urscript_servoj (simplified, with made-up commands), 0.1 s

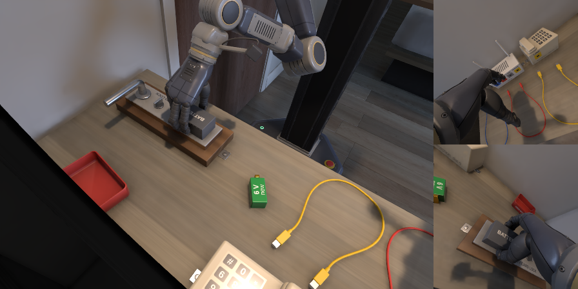R joints -59 43 66 110 -29 -87 -23, 497 -147 822, 0 0 -100, 100 -1 0, 47, tips 15 16 125, 24 78 126, 6 78 125, -10 40 66, -22 39 60. L joints 62 71 -46 98 59 -99 16, 506 353 985, 0 0 -100, -100 0 0, 96, tips 15 12 123, 21 -106 124, 4 -106 125, -13 -107 122, -28 -104 102. Torso joints 470. Base. Camera 825 138 1288, -51 -33 -79, -59 81 4
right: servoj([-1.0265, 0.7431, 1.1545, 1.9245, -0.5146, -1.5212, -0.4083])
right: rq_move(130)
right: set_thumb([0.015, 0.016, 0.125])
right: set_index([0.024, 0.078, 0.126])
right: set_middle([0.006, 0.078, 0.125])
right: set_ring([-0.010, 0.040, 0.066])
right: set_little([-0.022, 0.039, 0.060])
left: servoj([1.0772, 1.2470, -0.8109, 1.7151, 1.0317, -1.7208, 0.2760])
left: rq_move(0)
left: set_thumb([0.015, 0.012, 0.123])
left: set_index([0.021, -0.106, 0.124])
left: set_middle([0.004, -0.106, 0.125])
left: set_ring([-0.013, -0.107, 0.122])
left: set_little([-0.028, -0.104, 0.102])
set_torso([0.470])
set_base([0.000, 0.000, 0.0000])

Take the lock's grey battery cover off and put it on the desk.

right: servoj([-1.0302, 0.7404, 1.1558, 1.9269, -0.5142, -1.5215, -0.4065])
right: rq_move(173)
right: set_thumb([0.017, 0.037, 0.121])
right: set_index([0.023, 0.066, 0.124])
right: set_middle([0.006, 0.067, 0.123])
right: set_ring([-0.010, 0.040, 0.064])
right: set_little([-0.022, 0.039, 0.058])
set_base([0.000, 0.000, -0.0002])
